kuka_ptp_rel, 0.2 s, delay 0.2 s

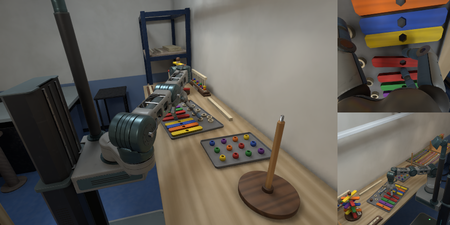R joints 61 -117 76 14 -47 90 -33, 393 318 24, 0 0 -100, -72 70 0, 149, tips 0 -126 136, 41 0 157, 0 41 158, -128 0 134. Torso joints 590. Base. Camera 177 -643 498, 14 90 -42, 98 -19 -8

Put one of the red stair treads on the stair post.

GRIP(140.4)
SET_index({index_x 0.8, index_y 0.0, index_z 1.2})
SET_middle({middle_x 0.0, middle_y 2.2, middle_z 2.0})
